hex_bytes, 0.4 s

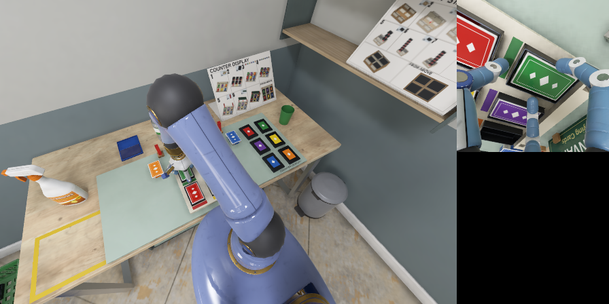R -198 727 417, -2 100 3, -47 -4 88, 69, tips 0 -43 146, 37 20 146, -37 21 146. Base. Camera 780, 0 81 59, 100 0 0

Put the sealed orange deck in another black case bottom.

8068057E3800800800770800800800800800800800800800800800800
